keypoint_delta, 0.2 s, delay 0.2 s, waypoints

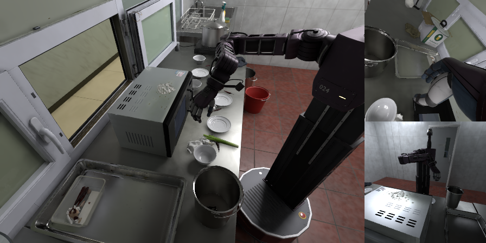R 71 474 520, -1 100 0, -80 -1 -60, 35, tips 13 16 105, 18 63 105, 4 63 105, -11 63 102, -23 65 92. Camera 1598, -2 69 72, 100 2 0

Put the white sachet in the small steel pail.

R478495604503500487498500514t500500500i500500500m500500500r500500500l500499500
